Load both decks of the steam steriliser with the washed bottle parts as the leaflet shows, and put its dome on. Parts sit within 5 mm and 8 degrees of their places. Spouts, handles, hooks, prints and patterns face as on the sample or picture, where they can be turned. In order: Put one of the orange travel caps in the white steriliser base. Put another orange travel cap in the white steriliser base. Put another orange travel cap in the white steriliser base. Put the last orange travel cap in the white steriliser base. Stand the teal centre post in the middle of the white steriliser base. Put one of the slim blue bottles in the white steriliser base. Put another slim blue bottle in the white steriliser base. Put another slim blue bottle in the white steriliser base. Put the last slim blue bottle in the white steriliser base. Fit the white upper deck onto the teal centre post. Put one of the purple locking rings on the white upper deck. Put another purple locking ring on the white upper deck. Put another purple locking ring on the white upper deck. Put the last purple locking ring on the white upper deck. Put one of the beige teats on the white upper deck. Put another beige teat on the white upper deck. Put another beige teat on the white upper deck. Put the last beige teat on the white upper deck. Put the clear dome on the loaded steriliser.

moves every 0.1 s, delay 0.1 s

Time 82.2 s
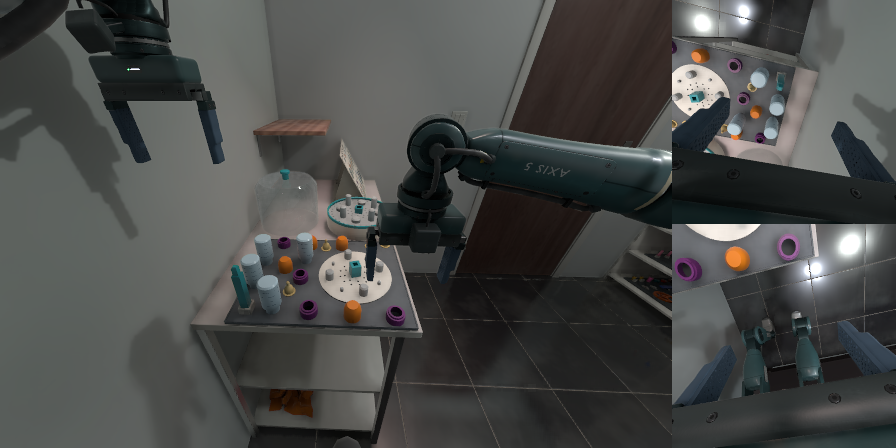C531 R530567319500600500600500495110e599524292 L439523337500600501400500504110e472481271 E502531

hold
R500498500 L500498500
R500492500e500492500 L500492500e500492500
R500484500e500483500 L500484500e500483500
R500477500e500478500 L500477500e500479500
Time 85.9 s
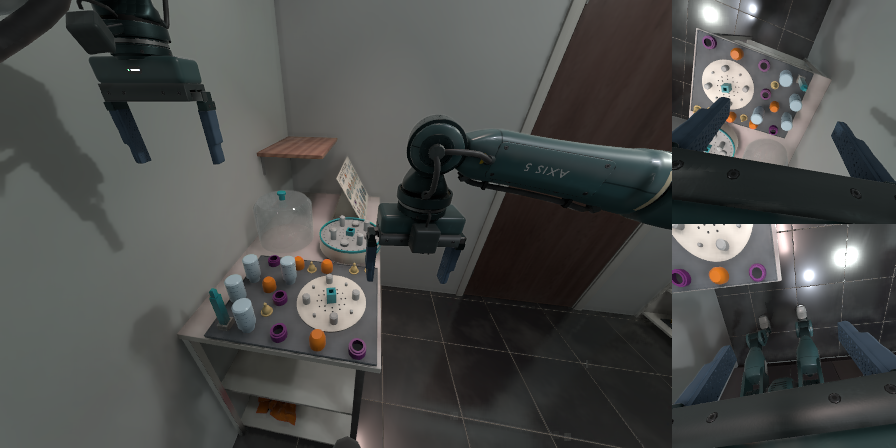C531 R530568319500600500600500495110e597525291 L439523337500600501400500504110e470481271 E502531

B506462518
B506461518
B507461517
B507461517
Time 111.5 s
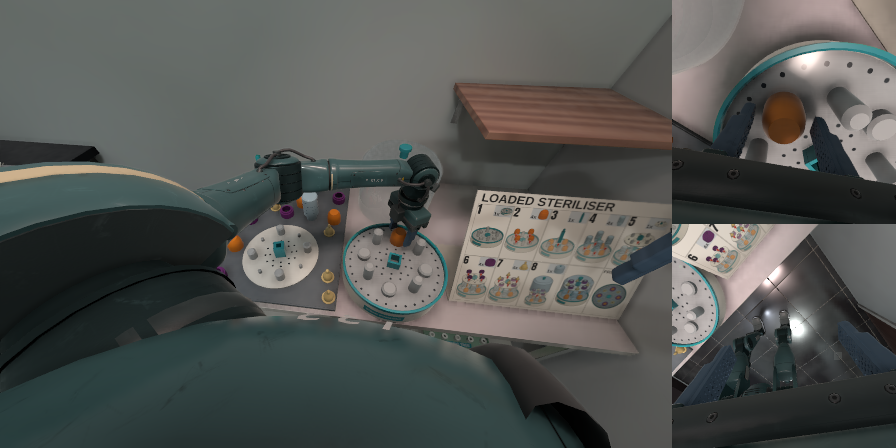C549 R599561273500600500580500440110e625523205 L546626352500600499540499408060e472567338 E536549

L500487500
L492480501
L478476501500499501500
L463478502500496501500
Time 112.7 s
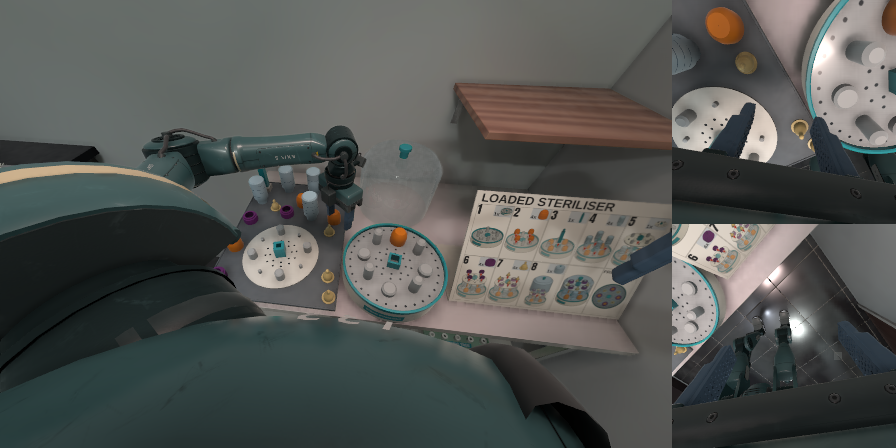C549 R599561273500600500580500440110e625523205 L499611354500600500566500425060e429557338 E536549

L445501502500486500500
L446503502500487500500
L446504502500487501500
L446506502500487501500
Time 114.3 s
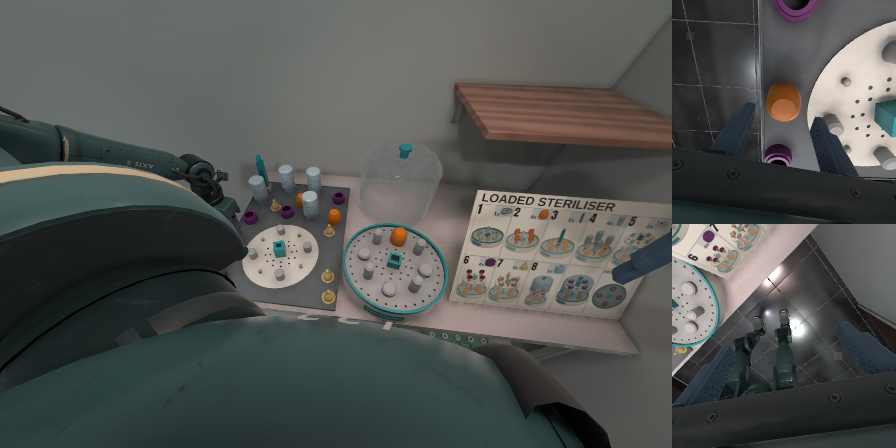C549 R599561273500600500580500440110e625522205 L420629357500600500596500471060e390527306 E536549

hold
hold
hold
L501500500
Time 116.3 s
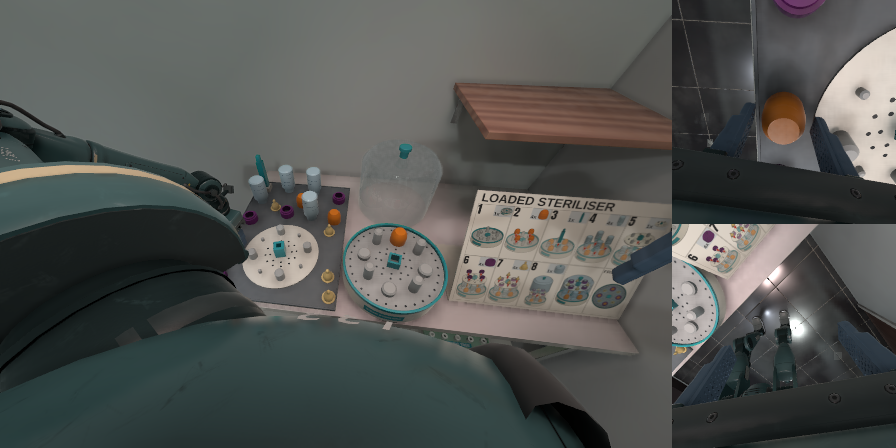C549 R599561273500600500580500440110e625522205 L420640357500600500596500471060e392532311 E536549

L500500500500500500481
hold
hold
hold
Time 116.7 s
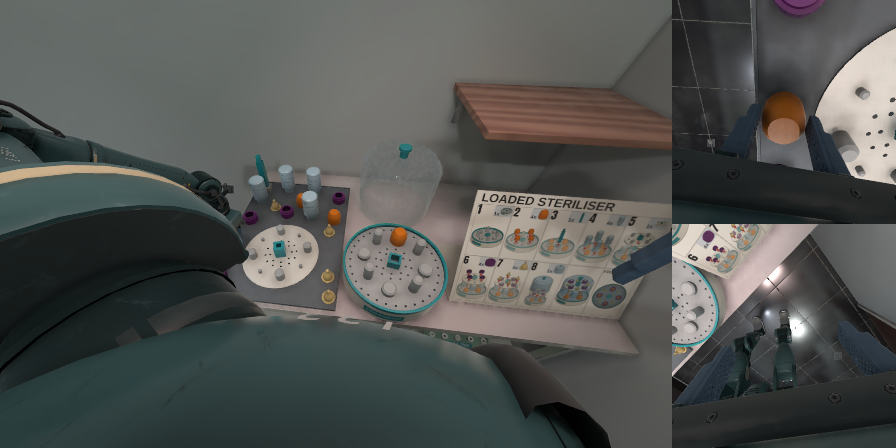C549 R599561273500600500580500440110e625522205 L420640357500600500596500471047e392532311 E536549

hold
hold
L500495500500500500495
L501487500
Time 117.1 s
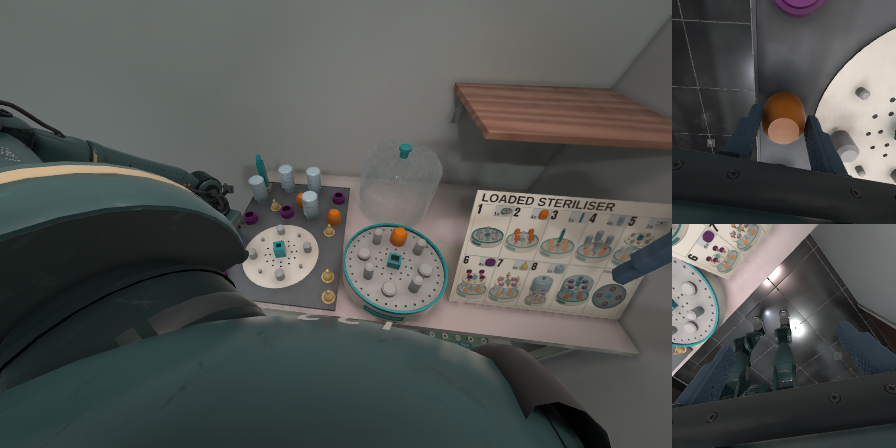C549 R599561273500600500580500440110e625522205 L420640357500600500596500471046e392532311 E536549

L508478499
L520470497
L532469494
L543476492
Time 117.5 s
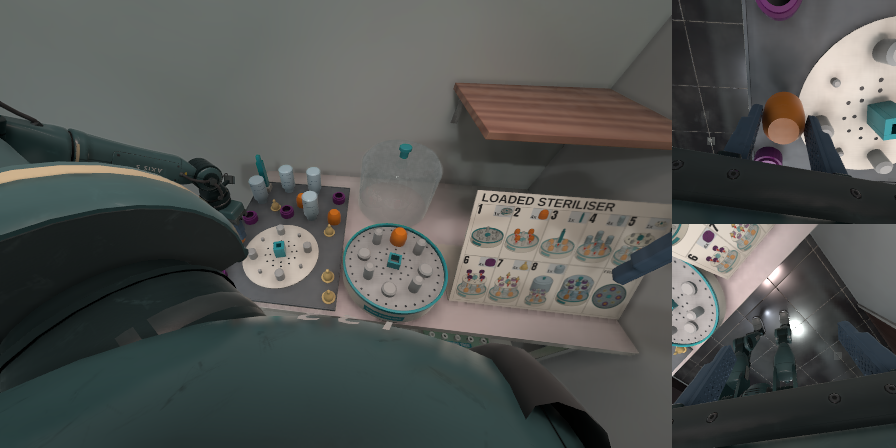C549 R599561273500600500580500440110e625522205 L426629356500600501596501471045e391528308 E536549

L550483491
L551489491
L552491491
L552492491
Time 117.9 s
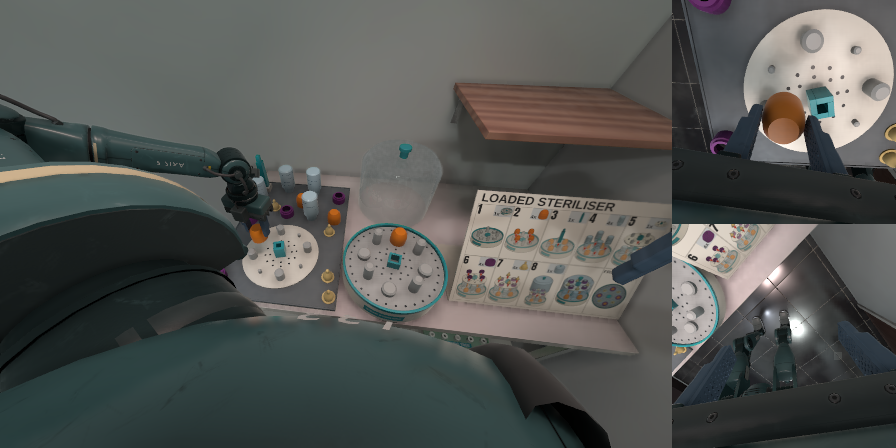C549 R599561273500600500580500440110e625522205 L447622352499600501596501471045e393532312 E536549

L553493490
L553494490
L554493490e528526526
L552493491
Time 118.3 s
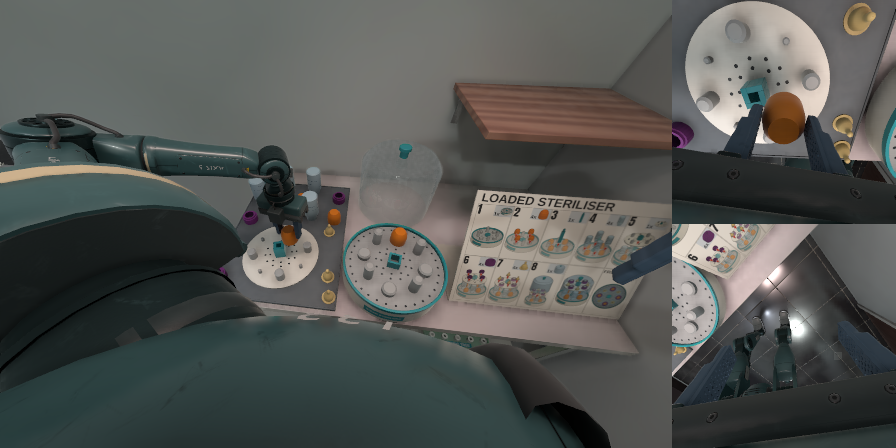C549 R599561273500600500580500440110e625522205 L471619348500600500596500471045e401543322 E536549

L552493491
L552494490
L552493491
L553493491
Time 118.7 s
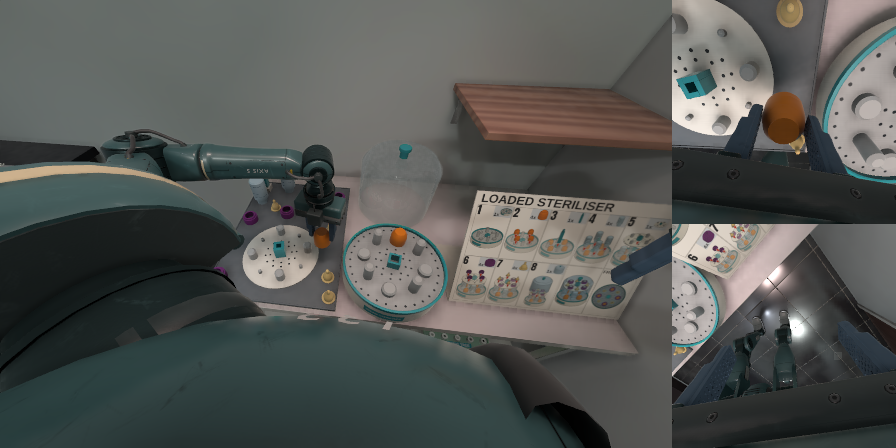C549 R599561273500600500580500440110e625522205 L494616343500600500596500471045e417554332 E536549

L552496491
L549501491e548512512
L539506492
L523512495501500499500
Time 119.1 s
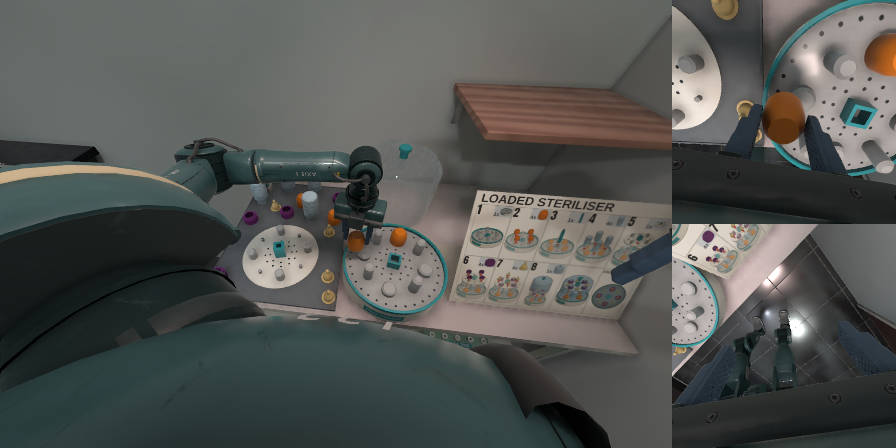C549 R599561273500600500580500440110e625522205 L516615340500600500596500471045e438562339 E536549

L509512498
hold
L500501500
hold
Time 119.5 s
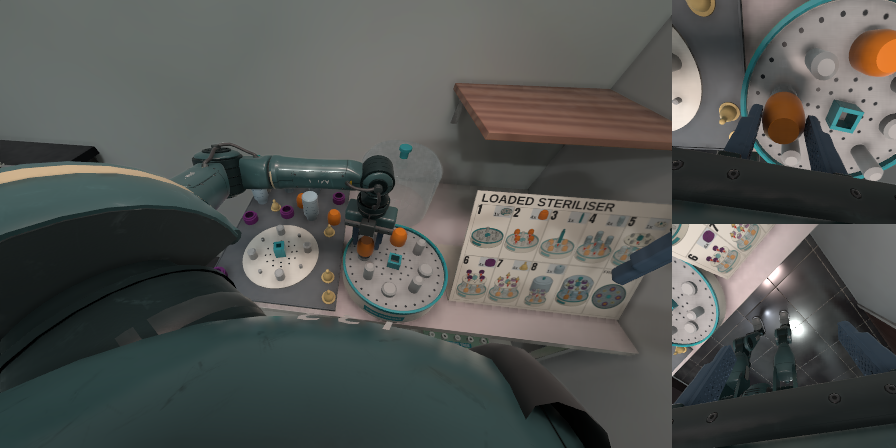C549 R599561273500600500580500440110e625522205 L520618339501600501596500472045e445564340 E536549

hold
L500509501499500501500
L500517502
L501519501499500501500
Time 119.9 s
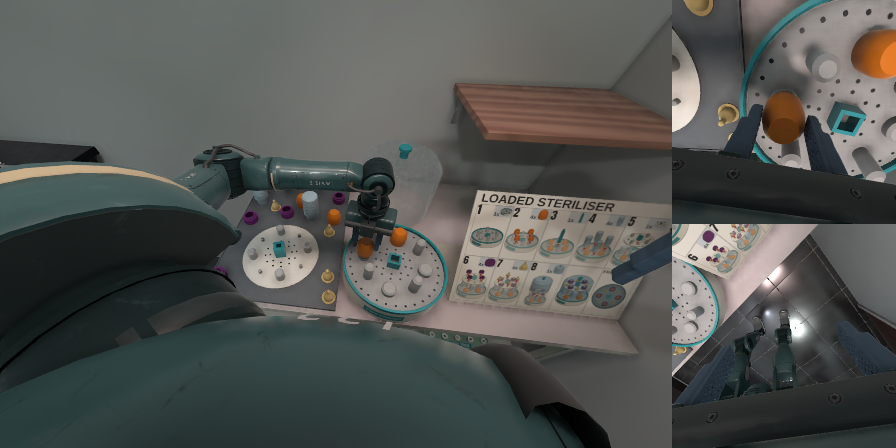C549 R599561273500600500580500440110e625522205 L520621339500600500596500472045e445565340 E536549

L501516500
L500510500
hold
hold
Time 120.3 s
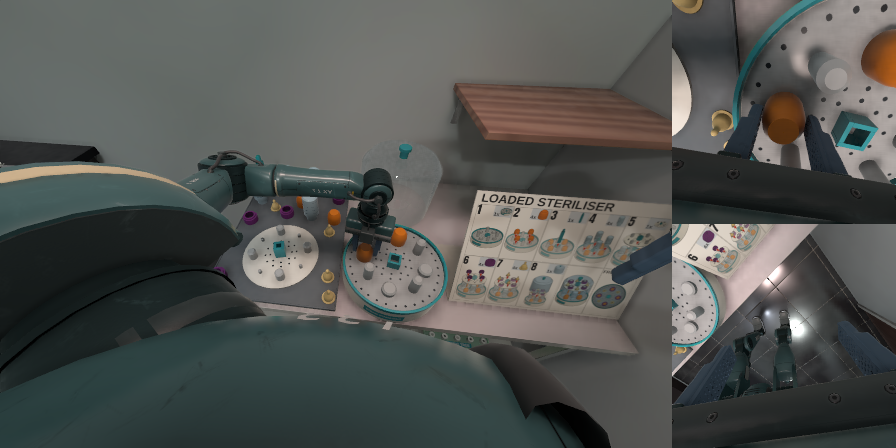C549 R599561273500600500580500440110e625522205 L520626339499600499596501471045e446567339 E536549

hold
L500500500500500500514
hold
hold
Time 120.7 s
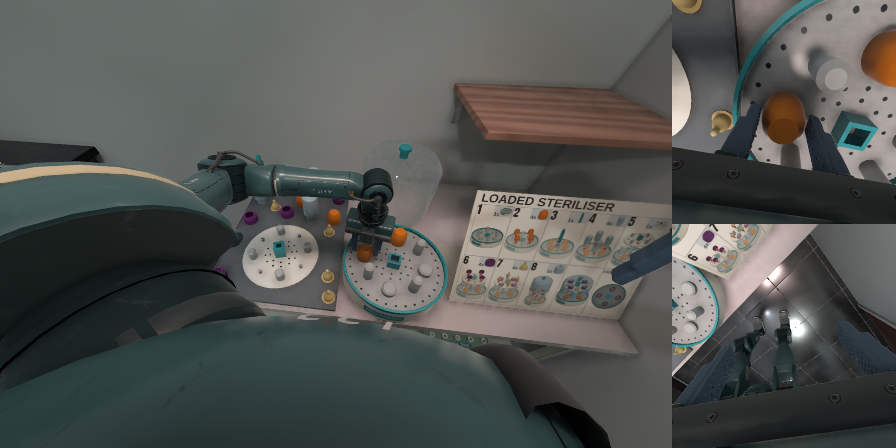C549 R599561273500600500580500440110e625522205 L520626339499600499596501471053e446567339 E536549

hold
L500496500
L500489500
L499481504501499500500
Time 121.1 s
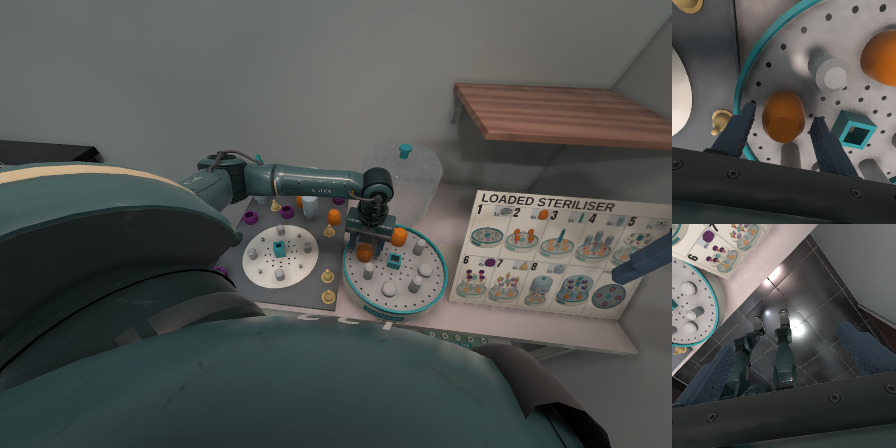C549 R599561273500600500580500440110e625522205 L520625339499600499596501472059e446567339 E536549

L496476508501498500500
L492477517503495499500
L487484530506491498500
L484492537508488499500
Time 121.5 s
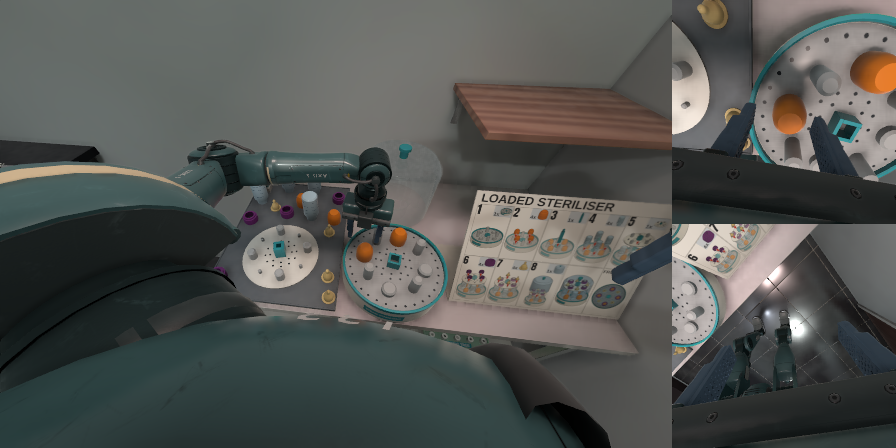C549 R599561273500600500580500440110e625522205 L517616345500600503597500477059e443563340 E536549

L484496539510486499500
L484498538510486499500
L483499537510486499500
L482499537510486500500
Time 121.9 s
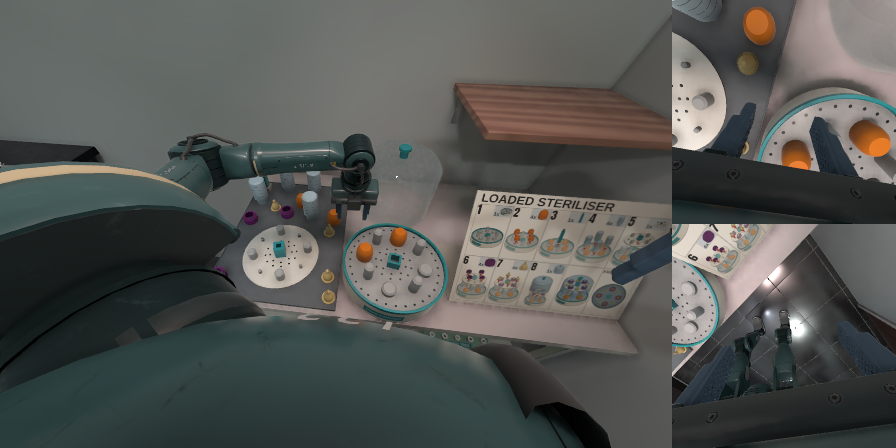C549 R599561273500600500580500440110e625522205 L510614361500599517600500498059e437560339 E536549

L482499538511485501500
L483502538510487501500
L481506539508489501500
L484511531505493501500
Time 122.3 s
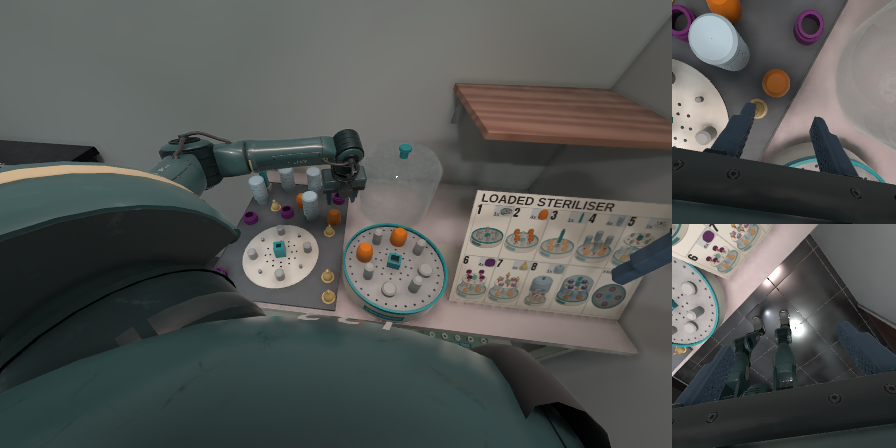C549 R599561273500600500580500440110e625522205 L502614378494595531598500518059e434559339 E536549

L491514519503496501500
L497512507
L499505502
hold
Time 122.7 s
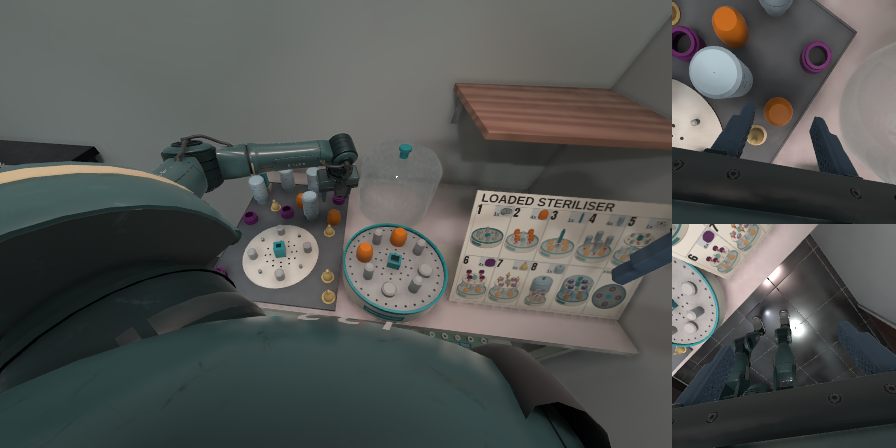C549 R599561273500600500580500440110e625522205 L498619385491594534597500524059e434560338 E536549

hold
L499506499500501500500
L498513499500501499500
L499525499
